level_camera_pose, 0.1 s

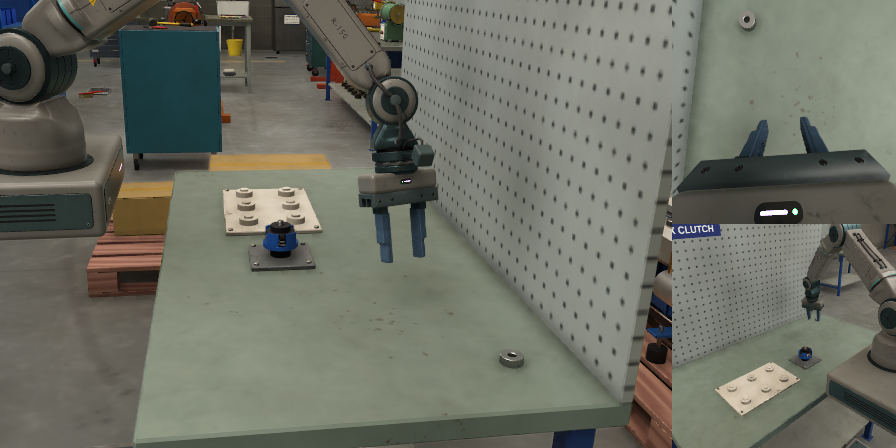R 110 397 1031, 11 97 -22, -89 0 -46, 46. Base. Camera 498, 1 33 95, 100 -2 0
R528599508511597478411500454046 B500500500

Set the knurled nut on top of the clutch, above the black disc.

R537599497516595474414500448046
